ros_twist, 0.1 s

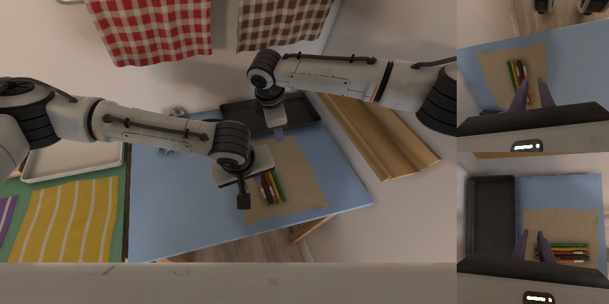R 543 -158 81, 11 -32 -94, -99 -8 -9, 25. L 383 -63 61, 18 -23 -96, -22 94 -27, 26. Base. Head 0 56. Camera 141 0 574, 56 0 -83, 0 -100 0

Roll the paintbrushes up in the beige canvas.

right_twist: {linear: {x: -0.013, y: 0.037, z: -0.001}, angular: {x: 0.02, y: 0.27, z: 0.62}}
right_gripper: {position: 0.025}
left_twist: {linear: {x: -0.023, y: 0.002, z: 0.017}, angular: {x: 0.09, y: 0.08, z: -0.02}}
left_gripper: {position: 0.029}
cmd_vel: {linear: {x: 0.000, y: 0.000}, angular: {z: 0.00}}
head: {pan: 0.00, tilt: 0.00}
